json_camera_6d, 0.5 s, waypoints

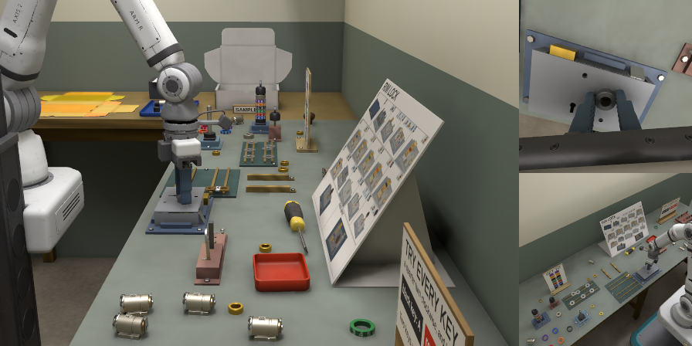R -150 44 1230, 0 96 29, 36 27 -89, 25. Base. Camera 452, 0 -96 -29
{"arm": {"position": [-0.150, 0.044, 1.230], "rotation": [0.934, -0.100, 0.343, 0.357, 0.270, -0.894], "gripper": 0.025}, "base": [0.000, 0.000, 0.000]}

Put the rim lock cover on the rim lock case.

{"arm": {"position": [-0.150, 0.046, 1.230], "rotation": [0.935, -0.099, 0.341, 0.355, 0.271, -0.895], "gripper": 0.040}, "base": [0.000, 0.000, 0.000]}
